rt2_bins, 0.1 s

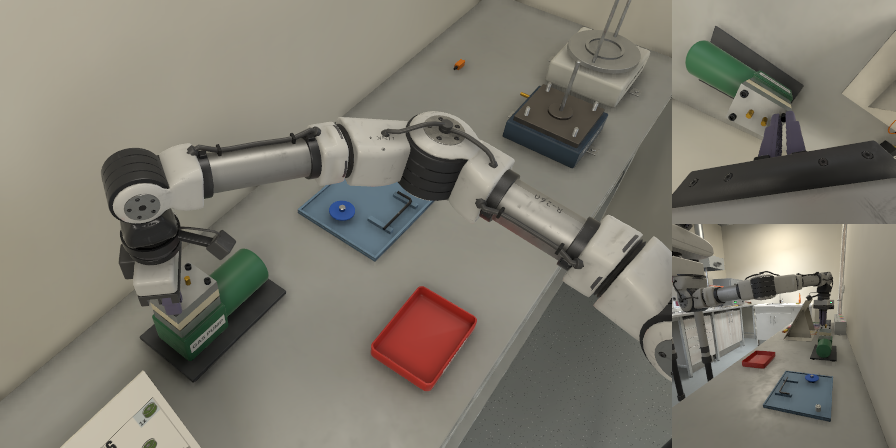R 821 249 150, -1 -1 -100, -67 74 0, 8. Base. Camera 379 533 866, 36 -55 -75, -82 -57 3

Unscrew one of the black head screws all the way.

0 128 128 128 128 128 128 203 128 128 128
